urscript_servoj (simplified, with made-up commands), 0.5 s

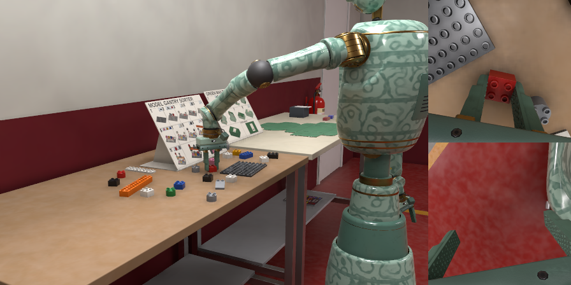R joints 6 21 -107 37 -151 28 -96, -33 -310 538, -26 -14 -96, 30 93 -21, 110. L joints 73 53 -105 64 111 -67 5, 474 454 879, -1 0 -100, 43 90 0, 30. Torso joints 442. Base. Camera -641 1717 1301, 65 -74 -19, -75 -66 -1
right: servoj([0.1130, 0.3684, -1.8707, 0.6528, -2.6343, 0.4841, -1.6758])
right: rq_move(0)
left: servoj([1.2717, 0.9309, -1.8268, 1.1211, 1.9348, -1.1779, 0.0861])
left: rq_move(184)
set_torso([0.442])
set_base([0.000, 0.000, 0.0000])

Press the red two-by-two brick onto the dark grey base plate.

right: servoj([0.1138, 0.3712, -1.8708, 0.6588, -2.6402, 0.4869, -1.6711])
left: servoj([1.4188, 1.1077, -1.9534, 1.5610, 1.8023, -1.1893, 0.7037])
left: rq_move(213)
